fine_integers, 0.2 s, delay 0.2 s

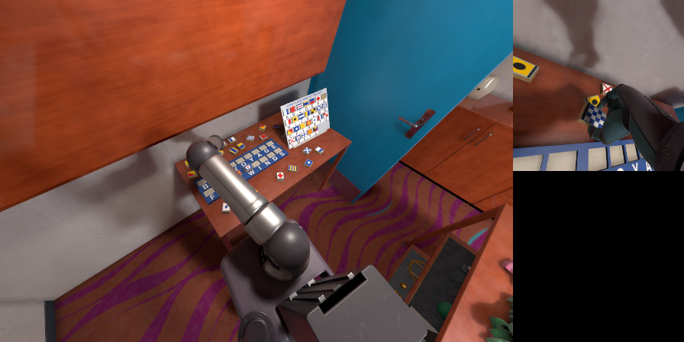R 772 -21 81, 0 -2 -100, 97 -26 0, 23, tips 15 20 124, 15 72 125, 7 44 63, -10 41 57, -22 41 51. Base. Camera 8 120 900, 52 -29 -81, -48 -88 0
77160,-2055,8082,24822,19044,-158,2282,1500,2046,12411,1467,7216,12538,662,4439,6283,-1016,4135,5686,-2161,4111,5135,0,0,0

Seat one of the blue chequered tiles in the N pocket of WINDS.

71302,-14014,8770,22748,20986,-698,786,1591,3420,12134,1710,5855,12257,662,4443,6268,-1040,4156,5673,-2153,4197,5044,-2,1,3
